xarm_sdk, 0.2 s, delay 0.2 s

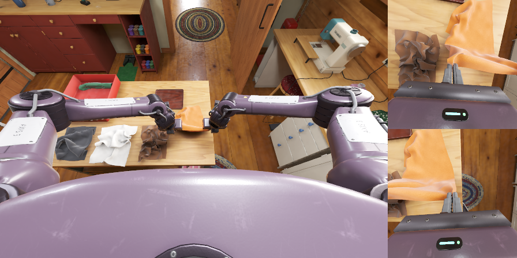R 459 -94 159, 28 6 -96, 4 -100 -5, 2. L 453 110 159, 29 -3 -96, 3 -100 5, 3. Base. Head 0 63. Camera 96 0 839, 46 0 -89, 0 -100 0
right.set_servo_cartesian([459.4, -94.2, 159.5, -176.9, -16.5, 1.3])
right.set_gripper_position(16)
left.set_servo_cartesian([452.6, 109.8, 159.5, 177.3, -16.8, 2.7])
left.set_gripper_position(20)
base.move(0.0, 0.0, 0.0)
head.move(0.0, 63.0)

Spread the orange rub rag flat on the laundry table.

right.set_servo_cartesian([414.2, -95.8, 114.7, -176.9, -13.0, 1.3])
right.set_gripper_position(23)
left.set_servo_cartesian([407.2, 108.5, 114.2, 177.0, -13.0, 2.3])
left.set_gripper_position(29)
base.move(0.0, -0.1, 0.0)
